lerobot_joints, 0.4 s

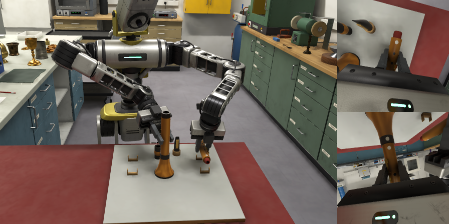R joints 105 6 -122 106 23 -65 116, 525 67 149, 86 28 -43, -31 95 0, 28. L joints 85 34 -92 71 -79 99 -150, 473 213 72, -35 -2 -94, 11 99 -6, 25. Torso joints 470. Camera 1434 -117 643, -90 19 -39, 19 98 3
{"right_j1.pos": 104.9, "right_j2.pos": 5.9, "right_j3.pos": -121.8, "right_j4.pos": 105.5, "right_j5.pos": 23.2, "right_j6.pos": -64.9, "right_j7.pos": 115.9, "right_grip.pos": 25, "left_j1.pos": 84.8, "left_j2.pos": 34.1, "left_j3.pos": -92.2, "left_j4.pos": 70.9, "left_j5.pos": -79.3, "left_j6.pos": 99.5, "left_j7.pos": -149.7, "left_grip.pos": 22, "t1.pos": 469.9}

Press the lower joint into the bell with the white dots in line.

{"right_j1.pos": 104.4, "right_j2.pos": 6.0, "right_j3.pos": -121.8, "right_j4.pos": 105.0, "right_j5.pos": 24.2, "right_j6.pos": -63.9, "right_j7.pos": 115.5, "right_grip.pos": 0, "left_j1.pos": 84.9, "left_j2.pos": 33.9, "left_j3.pos": -92.2, "left_j4.pos": 70.5, "left_j5.pos": -79.3, "left_j6.pos": 99.6, "left_j7.pos": -149.9, "left_grip.pos": 0, "t1.pos": 468.9}
